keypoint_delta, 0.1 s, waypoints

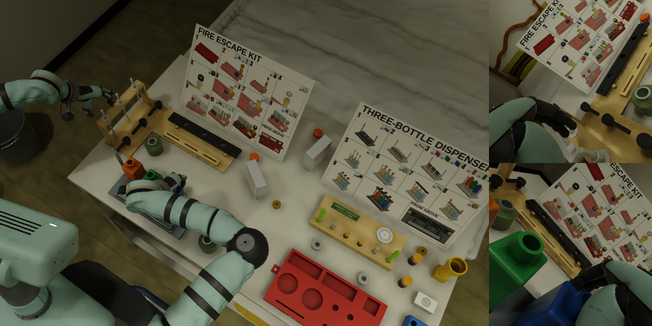R -203 1076 453, 0 100 -1, 54 1 84, 40, tips 13 10 105, 20 63 105, 6 63 105. L -434 1013 699, 0 100 0, -74 0 -68, 54, tips 13 -6 104, 20 -72 105, 5 -73 105. Base. Camera 1192, 0 89 45, 100 0 0

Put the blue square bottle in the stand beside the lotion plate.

R500494499498500499501499507t500500500i500501500m500501500 L500519500506499505494499494t500495500i500505500m500505500 B500501500
